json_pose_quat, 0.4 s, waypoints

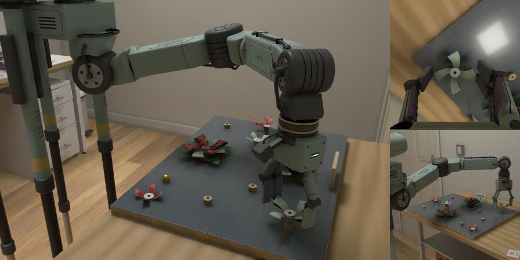R 799 -216 71, 0 0 -100, -81 59 0, 82. Base. Camera 874 -784 449, -38 84 -39, 91 41 0
{"arm": {"position": [0.799, -0.216, 0.071], "rotation": [0.001, 0.453, -0.892, 0.000], "gripper": 0.082}, "base": [0.000, 0.000, 0.000]}

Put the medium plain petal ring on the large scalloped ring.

{"arm": {"position": [0.749, -0.173, 0.110], "rotation": [0.000, 0.499, -0.866, 0.001], "gripper": 0.081}}
